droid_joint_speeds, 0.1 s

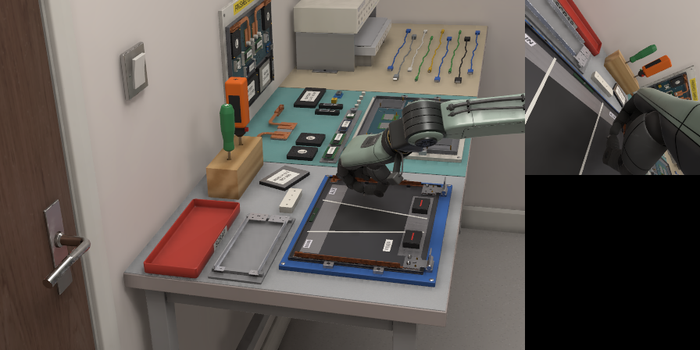R joints 10 -2 88 -45 -62 38, 500 -212 24, -17 -37 -91, 75 -65 13, 0, tips 22 46 129, 25 66 131, 8 53 80, -13 50 71. Torso joints 841. Base. Camera 883 1237 753, -11 -90 -42, -99 14 -5

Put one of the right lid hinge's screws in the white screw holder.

[0.04, 0.14, -0.16, 0.01, 0.04, -0.02, 1.00, 0.000, 0.000, 0.000, 0.000, 0.000, 0.000, 0.000, 0.000, 0.000, 0.000, 0.000, 0.000, 0.000, 0.000, 0.000, 0.00]
